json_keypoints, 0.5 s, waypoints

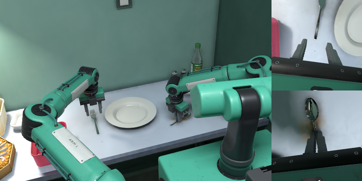R 693 -137 14, 5 -13 -99, -94 -34 0, 6. L 753 264 124, 13 0 -99, 0 -100 0, 49. Camera -351 326 894, 83 -20 -53, -27 -96 -6
{"right": {"points": [686.7, -120.4, 133.1, 704.9, -132.2, 14.4, 680.6, -140.8, 14.3]}, "left": {"points": [736.5, 264.6, 242.5, 752.7, 229.5, 123.8, 752.4, 298.7, 123.5]}}

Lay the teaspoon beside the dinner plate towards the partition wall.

{"right": {"points": [707.9, -117.8, 179.8, 726.4, -125.2, 61.1, 710.3, -137.4, 61.0]}, "left": {"points": [736.3, 264.6, 242.6, 752.6, 229.7, 123.8, 752.4, 298.8, 123.5]}}
